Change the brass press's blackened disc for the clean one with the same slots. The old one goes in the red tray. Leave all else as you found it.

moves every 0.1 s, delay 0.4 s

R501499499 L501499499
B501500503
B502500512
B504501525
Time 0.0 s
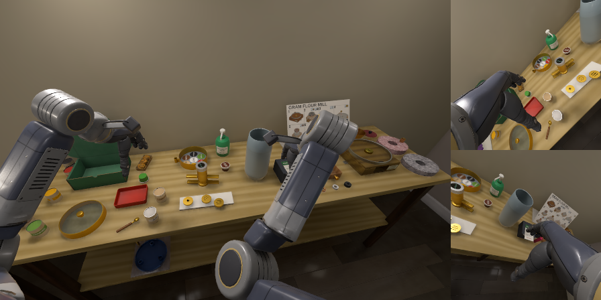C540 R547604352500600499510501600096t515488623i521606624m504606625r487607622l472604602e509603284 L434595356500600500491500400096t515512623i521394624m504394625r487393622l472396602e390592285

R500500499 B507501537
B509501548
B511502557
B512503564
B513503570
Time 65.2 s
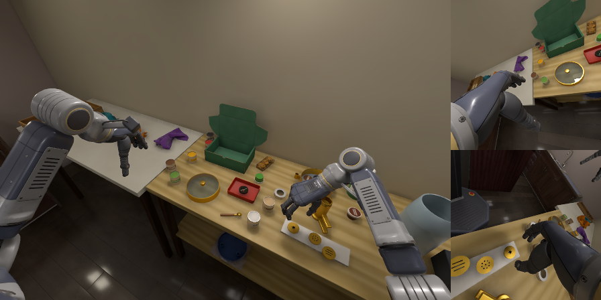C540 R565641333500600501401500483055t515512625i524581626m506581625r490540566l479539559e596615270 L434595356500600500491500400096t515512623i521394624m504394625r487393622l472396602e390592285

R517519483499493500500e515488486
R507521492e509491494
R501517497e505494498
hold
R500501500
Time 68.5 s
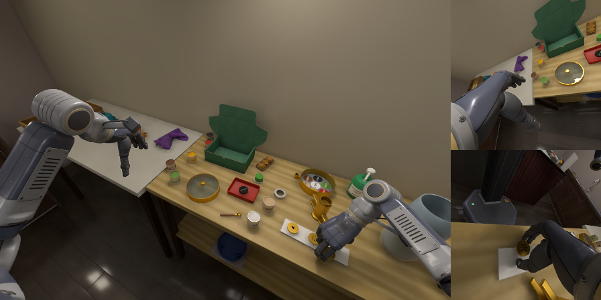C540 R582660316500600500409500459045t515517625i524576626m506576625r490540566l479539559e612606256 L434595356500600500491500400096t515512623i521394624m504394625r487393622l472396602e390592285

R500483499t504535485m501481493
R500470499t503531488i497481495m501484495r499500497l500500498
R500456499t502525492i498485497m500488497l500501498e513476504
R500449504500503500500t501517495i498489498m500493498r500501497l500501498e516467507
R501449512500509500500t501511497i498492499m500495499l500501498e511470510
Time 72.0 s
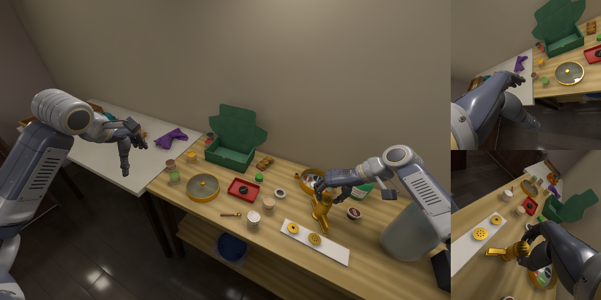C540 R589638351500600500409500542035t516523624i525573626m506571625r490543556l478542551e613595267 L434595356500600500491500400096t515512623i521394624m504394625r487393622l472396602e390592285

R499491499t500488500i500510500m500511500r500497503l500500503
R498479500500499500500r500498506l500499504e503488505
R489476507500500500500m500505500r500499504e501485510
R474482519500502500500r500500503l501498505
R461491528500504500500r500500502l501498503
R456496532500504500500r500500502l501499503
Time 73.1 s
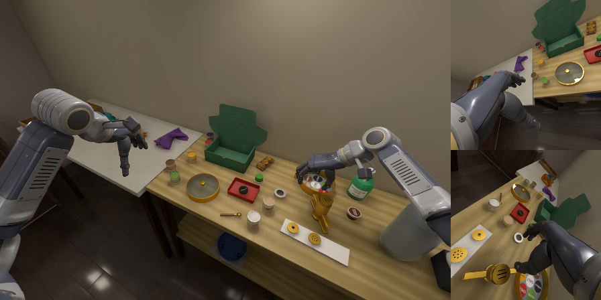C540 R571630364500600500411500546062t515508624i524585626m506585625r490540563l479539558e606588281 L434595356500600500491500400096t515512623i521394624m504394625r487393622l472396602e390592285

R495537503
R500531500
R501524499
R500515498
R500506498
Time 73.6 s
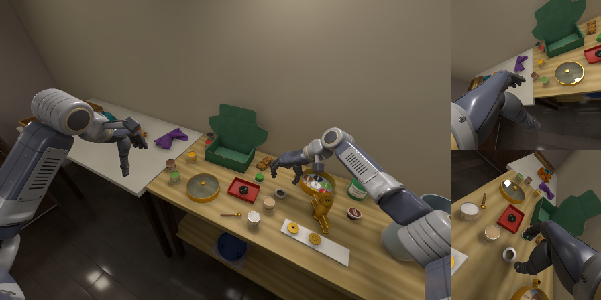C540 R557642375500600500414500551062t515508624i524585626m506585625r490540566l478539560e596592289 L434595356500600500491500400096t515512623i521394624m504394625r487393622l472396602e390592284

R500500499
hold
hold
R502506499t500501500i500499500m500499500
R504514499
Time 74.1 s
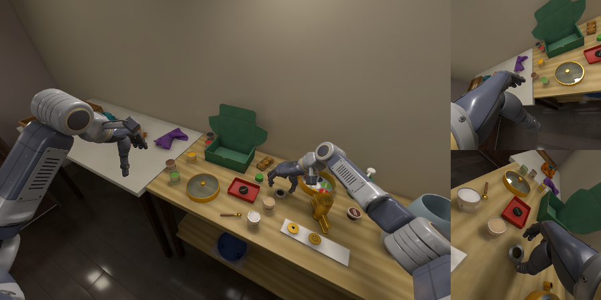C540 R556652375500600500414500551062t515508624i524585626m506585625r490540566l478539560e594596289 L434595356500600500491500400096t515512623i521394624m504394625r487393622l472396602e390592285

R503518499
R501517499
R500513499500501500500
R500510498
R500505498500500500500
R500501499
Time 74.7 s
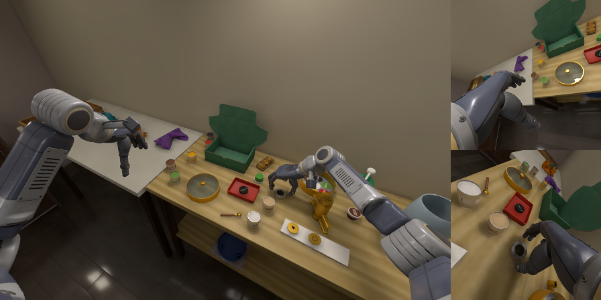C540 R558658375500600500414500551060t515509624i524584626m506584625r490540566l478539560e591599289 L434595356500600500491500400096t515512623i521394624m504394625r487393622l472396602e390592285

hold
hold
Rt500504500i500497500m500496500
Rt500512500i500489500m500488500
hold
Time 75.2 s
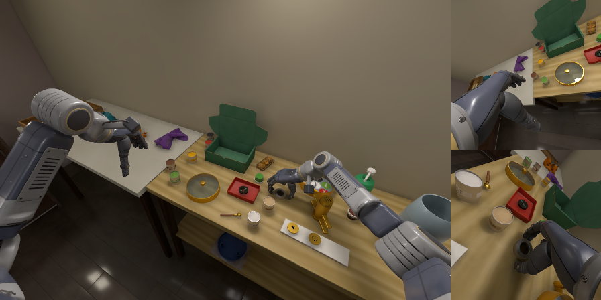C540 R557662375500600500414500551060t515509624i524584626m506584625r490540566l478539560e590600289 L434595356500600500491500400096t515512623i521394624m504394625r487393622l472396602e390592285

Rt500509499i499496499m500496499
Rt501525494i498489497m500490496r500501498l501500498
Rt503540486i498481495m499482493r500500497
R500497499t504541485i498478495m499480493l501500497
R500487499t505541484i498477494m499478493r500500497
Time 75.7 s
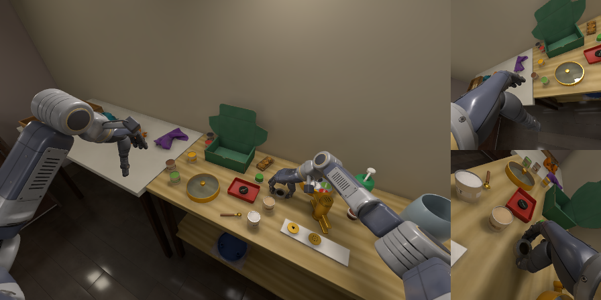C540 R557662376500600500414500551043t515518624i524576626m506575625r490540566l478539560e590600289 L434595356500600500491500400096t515512623i521394624m504394625r487393622l472396602e390592285

R500474499t504538485m500480493r500500497l501500497e509488501
R500458498t503533489i498482496m501484495e513482501
R502447497500499500500t502526493i498487498m501488497r500500497l500500498e513479501
R508443493500496500500t501518496i498491499m500491498l500500498e513477501
R515447487500491501500t501513498i499493499m500494499r500501497l500500498e514477499
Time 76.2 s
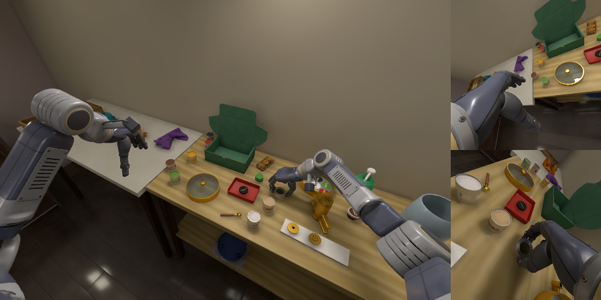C540 R557658375500600500414500551038t515521624i524575625m505573625r490540562l479539556e591599289 L434595356500600500491500400096t515512623i521394624m504394625r487393622l472396602e390592284

R528461477500484500500t501509499i499495499m500495499l500501498
R539476469500478500500t501507499i500496499m500496499
R543489466500476500500r499501499l500501499
R542497466499476500500t501512497i499494499m500494498l500501499
R537500469499479500500t501519496i499490499m500491498r500502499e508493494
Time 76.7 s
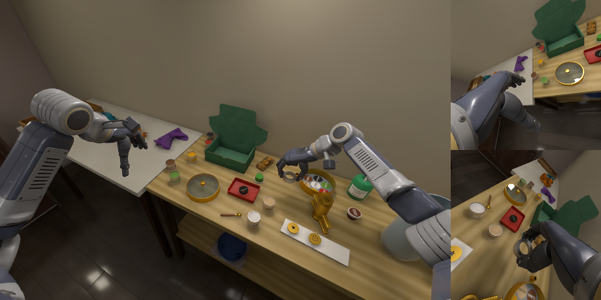C540 R562631371500600501409500542040t515520624i524575625m506574625r490540558l479539553e600588288 L434595356500600500491500400096t515512623i521394624m504394625r487393622l472396602e390592285

R530501475500482500500t502524494i498488498m500488497l500501499e506493496
R521504482500487500500t502528492i498485497m500486496e502497500
R512507489499493500500t502527493i498486497m500487496e499500502
R505505494499497500500t502525493i499487497m500488496e499500501
Rt501523495i499488498m500489497
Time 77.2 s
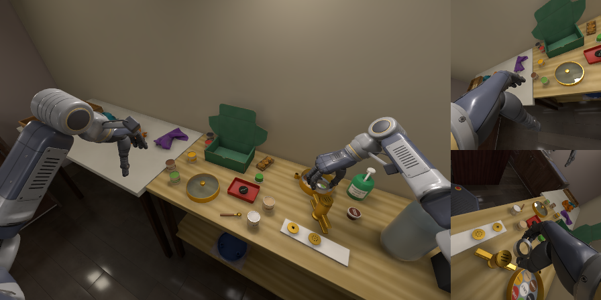C540 R585627353500600501400500499040t515520624i524575625m506574625r490542556l478541551e607584282 L434595356500600500491500400096t515512623i521394624m504394625r487393622l472396602e390592285

R500500499t501520495i499490498m500491497
Rt501517496i498492498m500492497
Rt501514497i498494499m500494498
R499506499500500499500t501512498
R499514499t501518497i499491499m500491498
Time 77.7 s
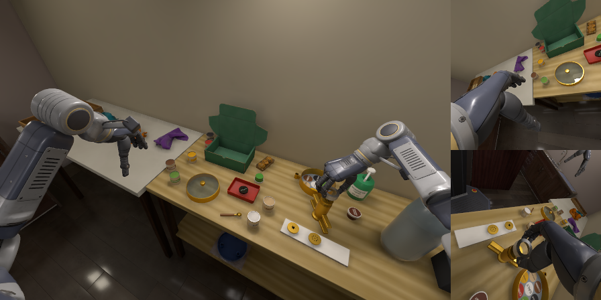C540 R588629350499600500400499492039t515520624i524575625m506573625r490543556l478542551e608584281 L434595356500600500491500400096t515512623i521394624m504394625r487393622l472396602e390592285

R500517499t501523495i499488498m500489497
R500515499t502524494i499487498m500488497
R500512499t501522495i499488498m500489497
R500507499t501520495i499490498m500490497
R500503499t501518496i498491498m500491497
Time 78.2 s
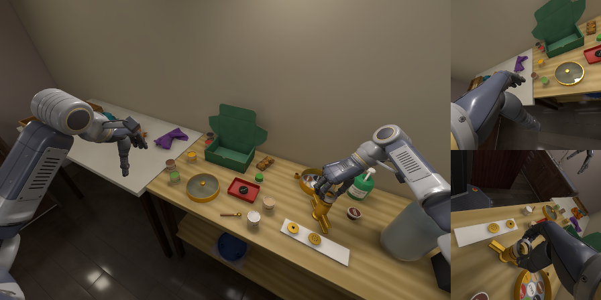C540 R588634351500600500400500492040t515520624i524575625m506574625r490543556l478542551e607586281 L434595356500600500491500400096t515512623i521394624m504394625r487393622l472396602e390592285

Rt501516497i498492499m500492498
Rt501515497m500493498
Rt501517497
R500502499500501499500t501521495i499489498m500490497
R499503499500506500500t503535488i498482495m500483494r499500501l500500501
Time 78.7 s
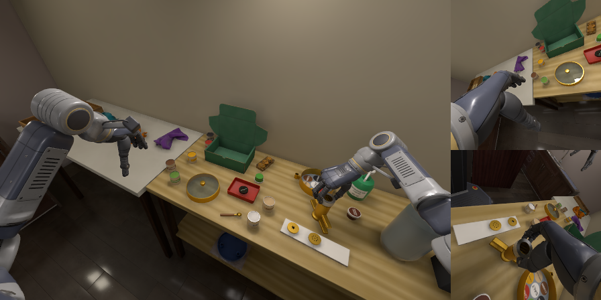C540 R588638351500600500400500492040t515520624i524575625m506573625r490543556l478542551e606587282 L434595356500600500491500400096t515512623i521394624m504394625r487393622l472396602e390592285

R499505499500512500500t504543483i498478494m500479492r499500500
R500505499500521500500t505543482e511511479
R501505498500531500500t506544482i497477494m499478492l501500499e515515470
R501505498500543500500m499478492e516521459
R500505498500552500500t506543482i496478494e514523455
R500504498500553501500t506540484i497479494m500480493e509520458
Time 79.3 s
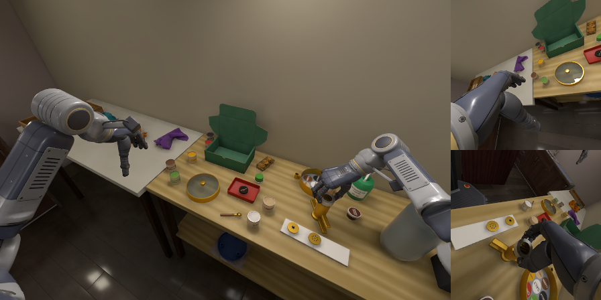C540 R588638351501600500400501505038t514520624i525574625m506573625r490543557l478542552e608589279 L434595356500600500491500400096t515512623i521394624m504394625r487393622l472396602e390592285

R499504499500551501500t506537487i497481495m500482494e499524468
R499504499500549501500t505535488i498482496m500483495e494523478
R499504499500548501500t505534489i498483496
R499504499500548501500m500484495
R499504499499548501500t505533489
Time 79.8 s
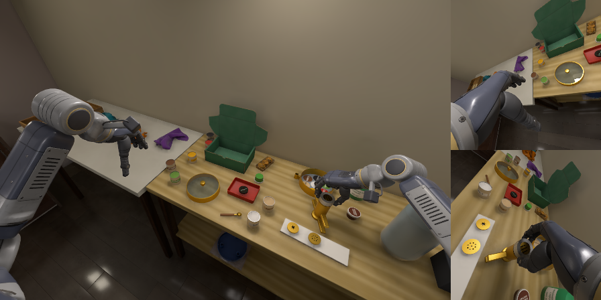C540 R588639351501600499446501584038t514520624i524574625m505573625r490543556l478541551e615601256 L434595356500600500491500400096t515512623i521394624m504394625r487393622l472396602e390592285

R499504499499550500500
R499504499499553500500e482509528
R500505499500556500500t505536488i497482496m500483495e479505537
R500505499500557500500t505537487i497481495m500482494e477498543
R500505499499555500500e475494544
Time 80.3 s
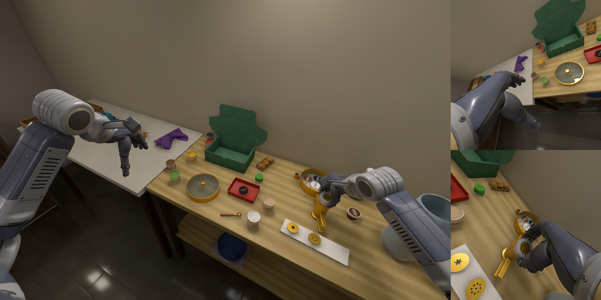C540 R588639351500600499533501595038t515520624i524574625m505573625r490543556l478541551e610609257 L434595356500600500491500400096t515512623i521394624m504394625r487393622l472396602e390592285

R501505499499544500500e477495534
R501505498499531500500
R501505498499525501500t505538486i498480495
R501505498499524501500e487494517
R500506499499526501500t504538486e502469522
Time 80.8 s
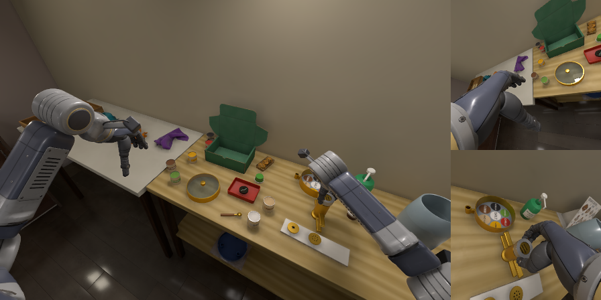C540 R588638351500600500594500533038t515520624i523574625m505573625r490543556l478541551e601608274 L434595356500600500491500400096t515512623i521394624m504394625r487393622l472396602e390592285

R500507498499534501500e508447529
R501506497499542501500e499444531
R502506497499548501500e487452529
R502507498499553501500e476464527
R502506499500542501500e478480519
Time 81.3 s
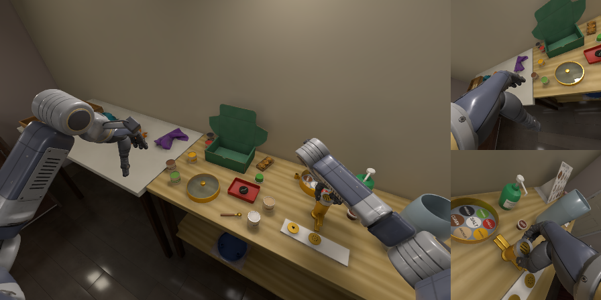C540 R588639352500600501597500476038t516520624i524574625m505572624r490543556l478541551e596594289 L434595356500600500491500400096t515512623i521394624m504394625r487393622l472396602e390592285

R502506499500520501500e488494509
Re496499503
hold
hold
hold
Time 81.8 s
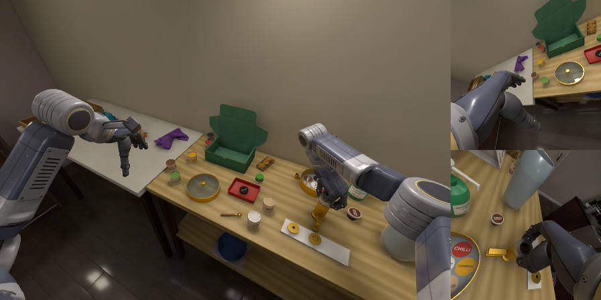C540 R588638351500600501558500418038t515520624i524574625m505572624r490543556l478541551e590578299 L434595356500600500491500400096t515512623i521394624m504394625r487393622l472396602e390592285

hold
hold
Rt503539486m501483495
hold
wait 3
Rt503538487i497481496m500483495
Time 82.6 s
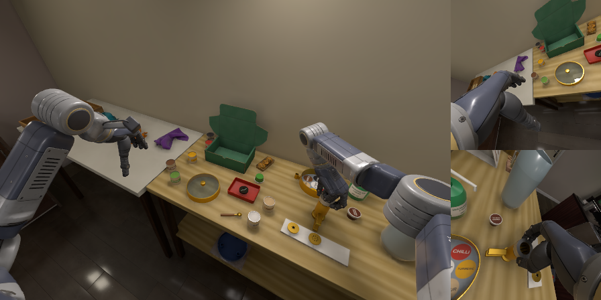C540 R588638351500600500557500418038t515520624i524574625m506573624r490543556l478541551e589577300 L434595356500600500491500400096t515512623i521394624m504394625r487393622l472396602e390592285

hold
hold
Rt504536487i498482495m500484495
hold
Rt503528492i498487497m500488497
R501505498t501510499i499496500m500496500
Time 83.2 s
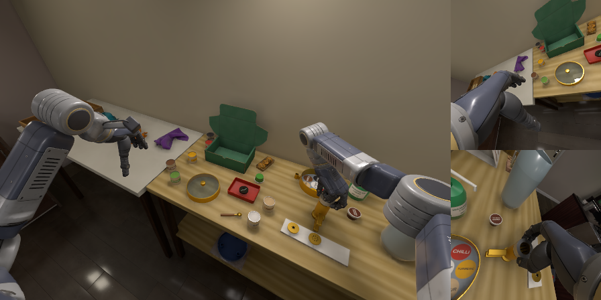C540 R588638351500600500557500418039t515520624i524574625m506573625r490543556l478541551e589577300 L434595356500600500491500400096t515512623i521394624m504394625r487393622l472396602e390592285

R501504498t500499500i499501500m500501500
R501503498t500499500i500503500m500502500
R501501499t500498500i500504500m500504500
R500498499500499500500t500497500i500504500m500504500
R500497498500495500500t501492499i500507500m500509500r500499502l500500503e501496500
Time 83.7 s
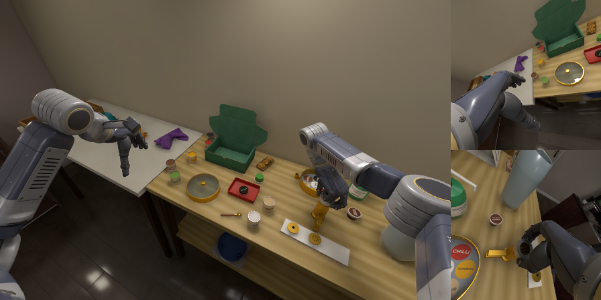C540 R588638351500600500557500418040t514519624i524573625m506573625r490543556l478541551e589577300 L434595356500600500491500400096t515512623i521394624m504394625r487393622l472396602e390592285

R500497498501477500500t501494500i500505500m500506500r500498506l500499503e512493495
R501498499501457500500t501497500r500499504l501498506
R500499499500447500500l500499504e528486482
R500500498500446500500t500501500r500500502l500500503
R500500498500446500500l500500502e531484474
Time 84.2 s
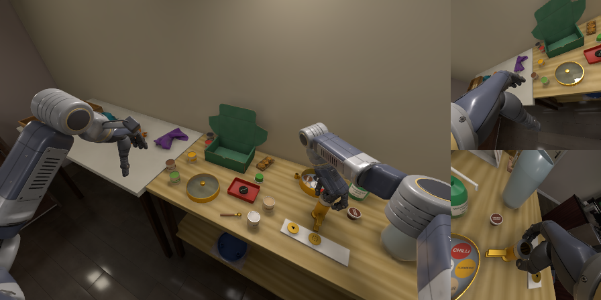C540 R588638351499600500563501422054t514512624i524581625m507581625r490542557l478541552e592575298 L434595356500600500491500400096t515512623i521394624m504394625r487393622l472396602e390592284

R499499499501445500500r500500502
R499499499501445500500r500500502e532484466
R499499498500445500500r500500502l501500501
R499499499500445500500r500500502e528488458
R500499499501446500500
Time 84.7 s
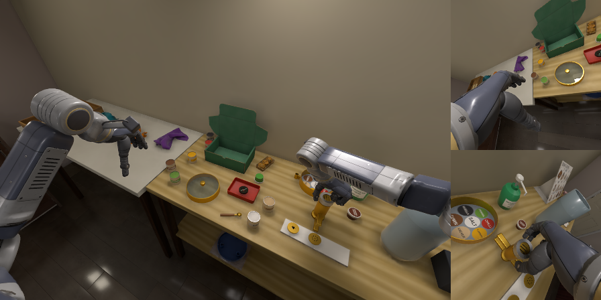C540 R588639351499600500599501511057t515511624i524582625m507582625r490541562l478540558e608568285 L434595356500600500491500400096t515512623i521394624m504394625r487393622l472396602e390592284

R500499499501453501500r500499501l500499501e516488467
R500499499501461501500r500499501e508483479
R500498500501465501500
R500498501501468500500
R502498501501471500500
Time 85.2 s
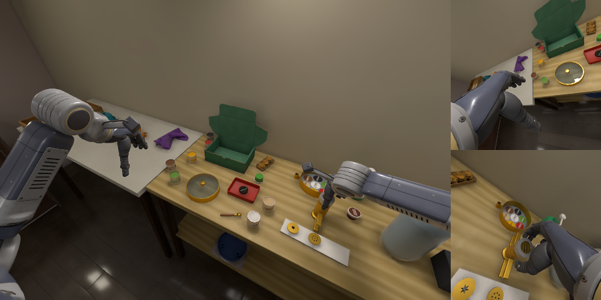C540 R588638351500600499550501587057t515511624i524582625m507582625r490541565l479540559e620562267 L434595356500600500491500400096t515512623i521394624m504394625r487393622l472396602e390592285

R502499501501473500500
R501499501501472500500
R500499500500469499500e501550495
R500499499500465499500e495559501
R500500499501462500500e489550510
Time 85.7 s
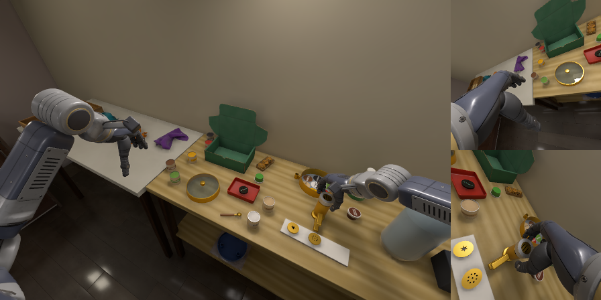C540 R588638351500600499482501598057t515511624i524582625m507582625r490540566l478539560e623560258 L434595356500600500491500400096t515512623i521394624m504394625r487393622l472396602e390592285

R500501499501457500500
R500501499500451499500
R499500499500446499500
R499500499500446499500
R499499499500463499500e475488539
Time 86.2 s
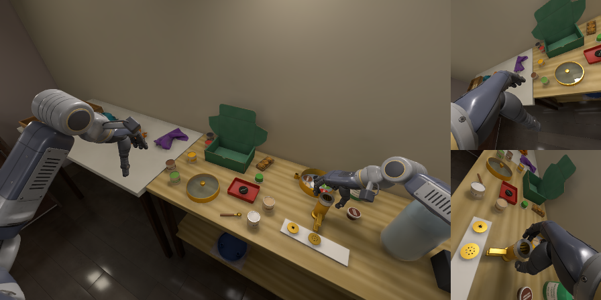C540 R588638351500600499432500573057t515511624i524582625m507582625r490540566l478539560e621581258 L434595356500600500491500400096t515512623i521394624m504394625r487393622l472396602e389592285

R500498498500485499500
hold
hold
hold
hold
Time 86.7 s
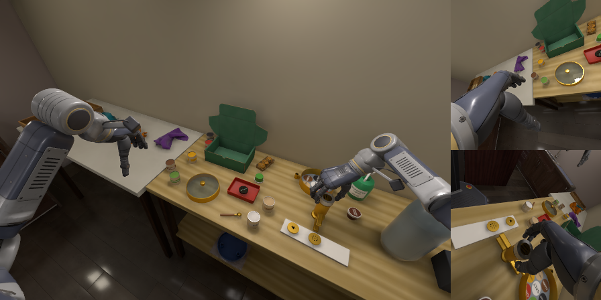C540 R588638351500600500400500493057t515511624i524582625m507582625r490540566l478539560e609581281 L434595356500600500491500400096t515512623i521394624m504394625r487393622l472396602e390592284

R499500500
R500501500
hold
hold
hold
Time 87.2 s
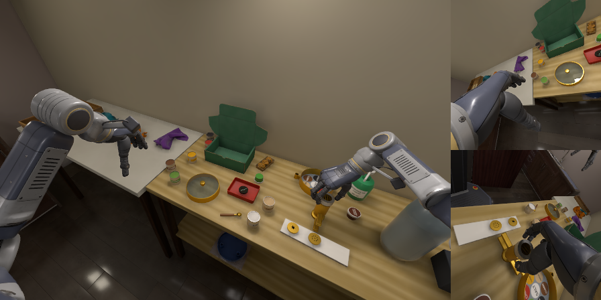C540 R588638350501600500400501492057t515511624i524582625m507582625r490540566l478539560e609580281 L434595356500600500491500400096t515512623i521394624m504394625r487393622l472396602e390592285

R499499499t500507500i500493500m500494500
R499498499501500501500t500513500i500488500m500488500
Ri500488500m500489500
R500498499500501500500t500505500i499499500m500499500
Rt502520495i498492498m499494497r500501498l501501498
R500499499500504500500t504537488i498484496m499486494r500500497
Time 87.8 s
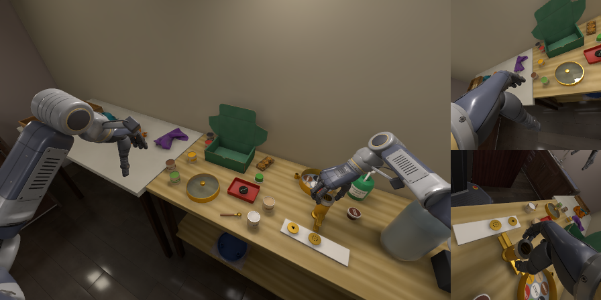C540 R588638351501600500400501492050t515514624i524579625m506579625r490540566l478539560e609581282 L434595356500600500491500400096t515512623i521394624m504394625r487393622l472396602e390592285

R499501499500523500500t505542484i498479494m499481493l501501497
R500501499500543500500i498478494r500500497e525511459
R501502498501552501500t505542483i497475493m500478493r500500497l501500498
R500503498501552501500l500500498e521504455
R499503499500547501500r500500497l500500498
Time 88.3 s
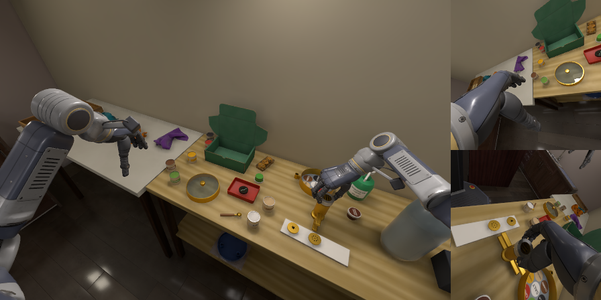C540 R588638351501600500400501507039t515521624i524575625m506575624r490540563l479540558e612582277 L434595356500600500491500400096t515512623i521394624m504394625r487393622l472396602e390592284

R500503499500541500500
R500503499500538500500t504540484i497477494m499479493r500501497l500501498e508483487
R500503498500535500500t504539485i497478494m499480493l500501498
R500503498500534501500t504537486m500481493r500501498l500501498e502490499
R500503498499533501500t504536487i497479495m500481494r500501498l500501498
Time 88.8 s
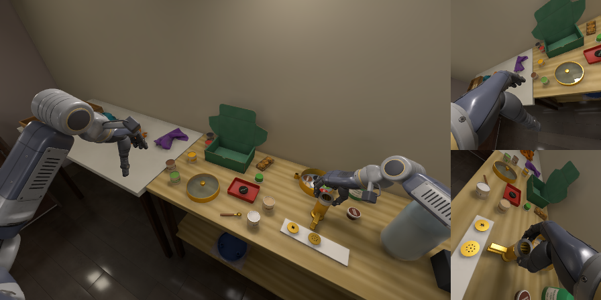C540 R588639351500600500438500579039t515521624i524574625m506574625r490540560l479540555e621583259 L434595356500600500491500400096t515512623i521394624m504394625r487393622l472396602e390592285

R500504498499535500500
R500504499499539499500m500482494r500501499
R500503499499542500500e490512523
R501504499499547500500e485512532
R501504500499552499500e478511542
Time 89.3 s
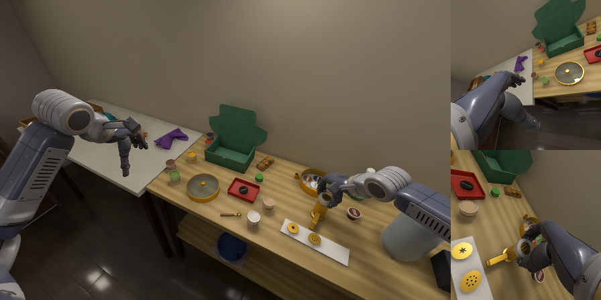C540 R588639351500600500506500600039t514521624i524575625m506574625r490542556l478542551e623577256 L434595356500600500491500400096t515512623i521394624m504394625r487393622l472396602e390592285

R501504500499556499500e471512547
R501504499499557500500e466513546
R501504498498556500500e463511543
R501505498498556500500e461510539
R501505498498556500500e460510534
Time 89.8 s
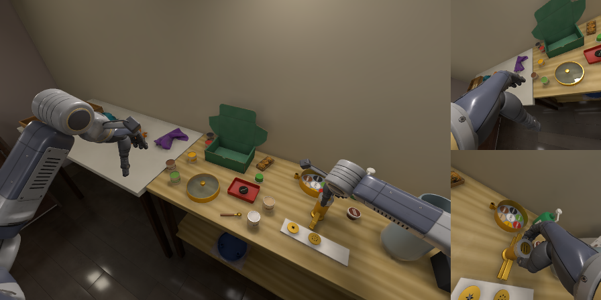C540 R588639352500600501576500565039t514521624i524574625m507574625r490542556l478542551e617582269 L434595356500600500491500400096t515512623i521394624m504394625r487393622l472396602e390592285

R500505497498556500500e463496532
R500506497498556501500e468476531
R501505497498553501500e470472527
R501504498499535501500e479484516
R500504499500514501500
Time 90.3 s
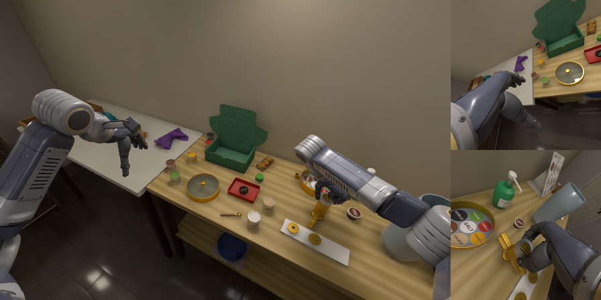C540 R588639352500600501590500457039t514520624i524574625m507574624r490542556l478542551e596585293 L434595356500600500491500400096t515512623i521394624m504394625r487393622l472396602e390592285

hold
hold
hold
hold
R501504497t503522495i499489498m499490498
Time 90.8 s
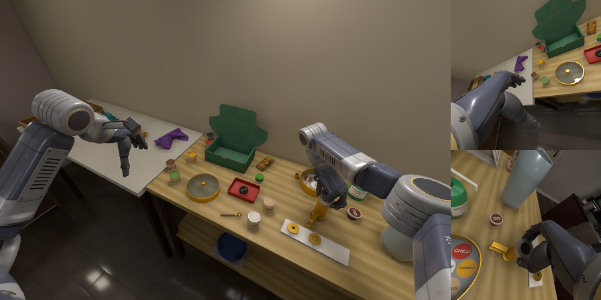C540 R588639352500600500556500417039t514520624i523574625m507574624r490542556l478542551e588577300 L434595356500600500491500400096t515512623i521394624m504394625r487393622l472396602e390592285

R501503497t500502500i500499500m500499500
R501502498t500499500i500501500m500501500
R500501498499499500500t500498500i500503500m501503500
R500500498t500498500i500504500m500504500e498496501
R500498498500495500500t500493499i500507500m500507500r500499502l500499501
R500497499500477500500t501491499r500499504l501498503
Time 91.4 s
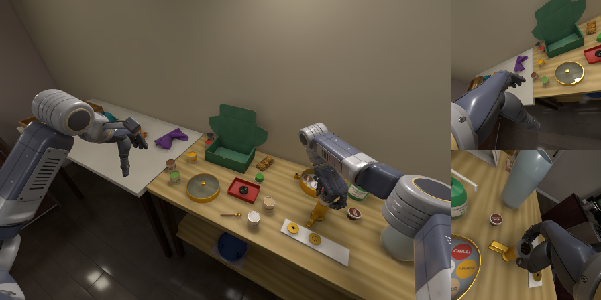C540 R588639351500600500556500417042t514518624i524575625m506575625r490542556l478542551e588577300 L434595356500600500491500400096t515512623i521394624m504394625r487393622l472396602e390592285

R500498499500457500500t501495500m500503501r500499507l501498505e522489488
R500499498500447500500t501499501m500501501r500499506l500499503
R500499498500445500500t500502501l500500502
R500499499500445500500r500500502l500500502e530485476
R499499498500445500500t500501500r500500502
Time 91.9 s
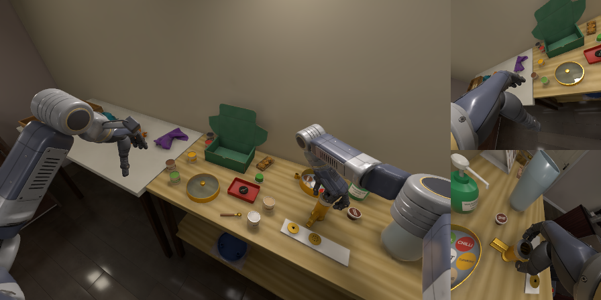C540 R588638351500600500581500442058t515509624i524582625m506582625r490541560l479540554e594573297 L434595356500600500491500400096t515512623i521394624m504394625r487393622l472396602e390592284

R499499498500445501500r500500502e532485466
R499499498500445501500l500500502e530485462
R499499499501445500500e527486460
R499499499501447500500
R500499499501453501500l501500501e517493466
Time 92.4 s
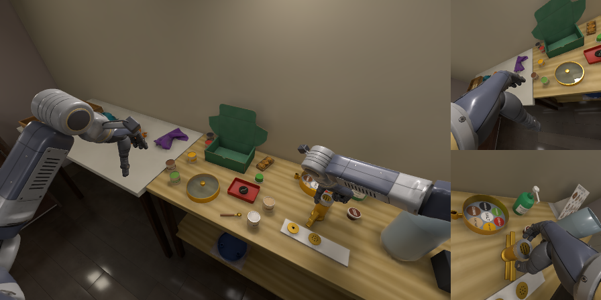C540 R588638351500600499591500541057t515511625i524582625m506582625r490540565l478539557e611566281 L434595356500600500491500400096t515512623i521394624m504394625r487393622l472396602e390592285

R500499499501459501500e508485479
R501499500501464501500
R501498501501469501500
R501498501501472500500
R501499501501474499500
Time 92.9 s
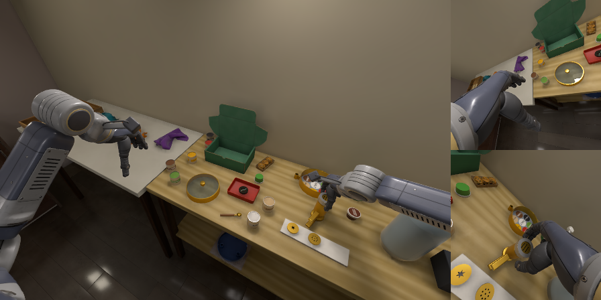C540 R587639351501600499528501596057t515511625i524582625m506582625r490540566l479539559e621561265 L434595356500600500491500400096t515512623i521394624m504394625r487393622l472396602e390592285

R501499501501474500500
R501499500500471500500e503548492
R500499499500466499500e497558498
R500500499501464500500e490553508
R500500499501458500500e483542522
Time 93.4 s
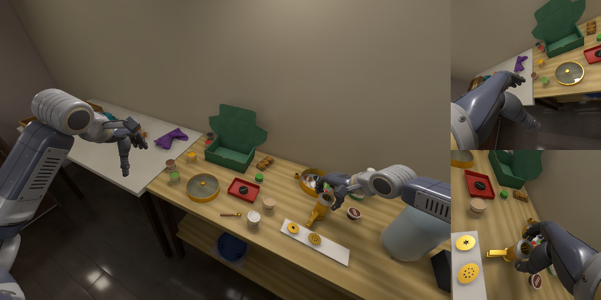C540 R588638351501600500472500596057t515511625i524582625m506582625r490540566l479539559e623559259 L434595356500600500491500400096t515512623i521394624m504394625r487393622l472396602e390592285

R500501499500450499500
R500501499500445499500
R500500499500445499500
R499498499501461499500
R499497499501483499500
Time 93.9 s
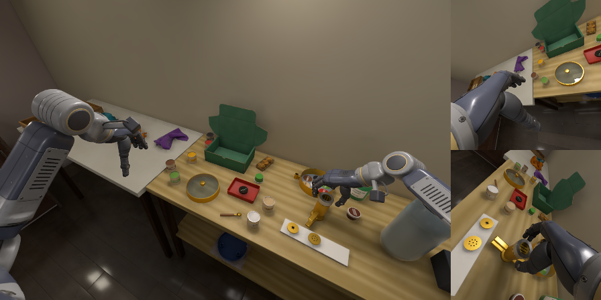C540 R588638351500600500417499556057t515511625i524582625m506582625r490540566l479539559e620584261 L434595356500600500491500400096t515512623i521394624m504394625r487393622l472396602e389592285

R501498498500496499500
hold
Rt500501500i500498500m500498500
Rt500510500i500490500m500490500
R500500500499500498500t500512500i500488500m500488500
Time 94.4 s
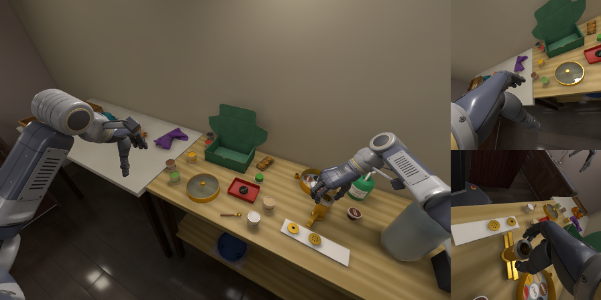C540 R588638351499600501400499492057t515511625i524582625m506582625r490540566l479539559e609583281 L434595356500600500491500400096t515512623i521394624m504394625r487393622l472396602e390592285

R500501500t500511500i500493500m500495500
R500500499500501499500t500501499i500499499m500498499
R500500499500501500500t501519496i499491498m499491497r500500499l500500499
R500501499500502500500t503535489i498483496m499482494r500500497l500500497
R500501499500517500500t505544483i497478494m499478492e511504486
